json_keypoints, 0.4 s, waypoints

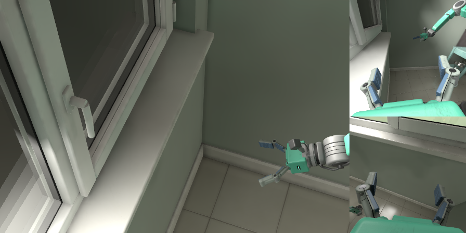R 574 -375 1007, 70 62 -36, 63 -77 -10, 116. L 547 189 1076, 21 -97 -10, -91 -23 34, 116. Camera 156 350 2355, 42 -40 -81, -71 -71 -1
{"right": {"points": [489.7, -449.0, 1049.8, 530.8, -322.4, 1013.7, 616.3, -427.2, 999.6]}, "left": {"points": [521.7, 305.7, 1087.6, 485.3, 173.2, 1098.9, 609.4, 205.0, 1053.1]}}

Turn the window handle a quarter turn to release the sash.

{"right": {"points": [623.3, -355.2, 1144.7, 684.5, -245.0, 1088.8, 737.9, -368.5, 1069.1]}, "left": {"points": [521.9, 306.1, 1087.4, 485.5, 173.6, 1098.9, 609.6, 205.3, 1053.1]}}
